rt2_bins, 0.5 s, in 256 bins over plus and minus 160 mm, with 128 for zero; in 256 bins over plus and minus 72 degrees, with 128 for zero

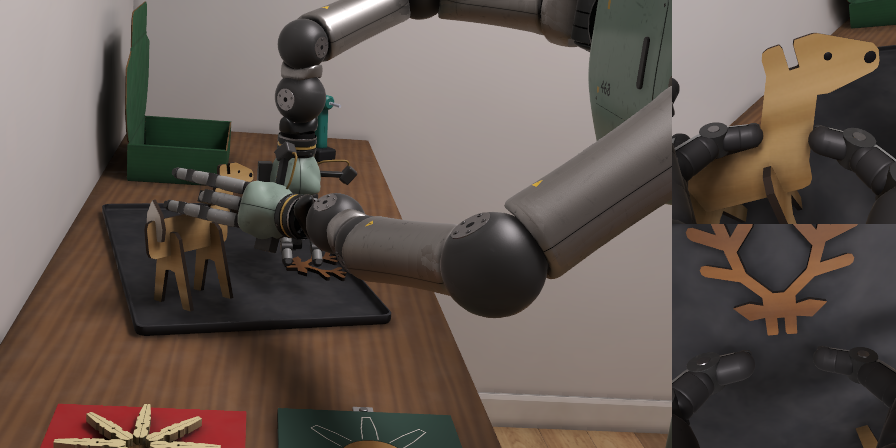R 515 -295 46, 0 0 -100, -16 99 0, 38, tips 0 -29 129, 23 100 131, 0 27 131, -23 103 129. L 624 -188 138, 65 -74 -15, -73 -57 -37, 29, tips 0 26 130, 23 -79 145, 0 -21 131, -23 -79 145. Base. Camera 590 1173 554, -9 -95 -30, -99 7 8

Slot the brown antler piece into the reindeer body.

0 128 128 128 128 128 128 178 128 128 128 128 128 128 128 128 128 128 128 128 119 139 124 116 118 129 225 128 128 128 128 128 128 128 128 128 128 128 128 128 128 128
